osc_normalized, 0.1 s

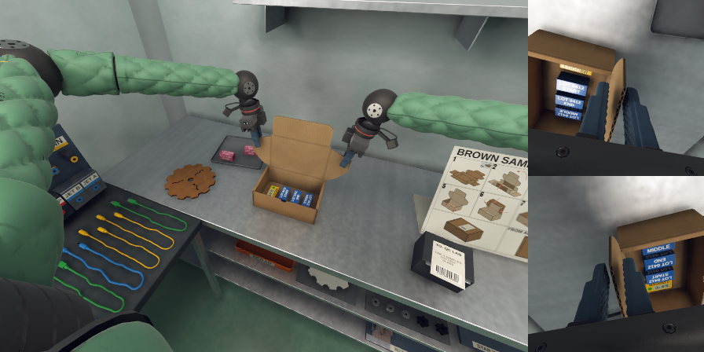R 770 -39 186, 1 21 -98, -100 6 0, 16. L 784 272 185, -1 -21 -98, 100 -1 -1, 16. Base. Camera 145 29 658, 69 24 -69, 33 -95 0

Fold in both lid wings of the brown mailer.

[-0.002, 0.000, 0.002, 0.000, 0.000, 0.000, 0.74, -0.003, -0.002, 0.003, 0.000, 0.000, 0.000, 0.70, 0.000, 0.000, 0.000]
